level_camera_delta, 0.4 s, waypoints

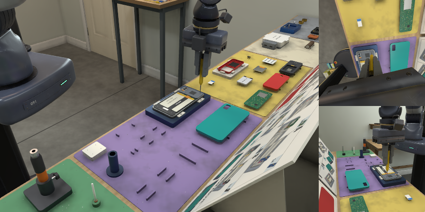R 118 349 707, 0 100 0, 84 0 -54, 11. Base. Camera 449, -1 55 83, 100 1 0

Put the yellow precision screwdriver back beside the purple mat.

R503500500500392500489 B500500500
